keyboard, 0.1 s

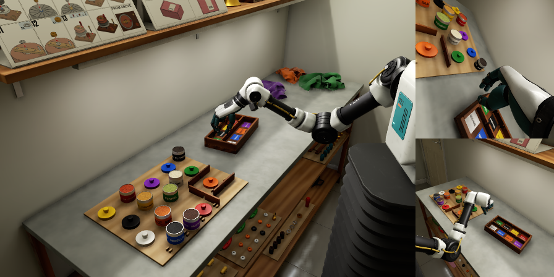R 52 665 1227, -10 99 12, -99 -8 -12, 17, tips 15 31 124, 24 63 126, 6 63 125, -10 40 66, -22 39 60. Base. Camera 792, -1 50 87, 100 1 0

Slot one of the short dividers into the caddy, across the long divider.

> a8 s22 i1 q4
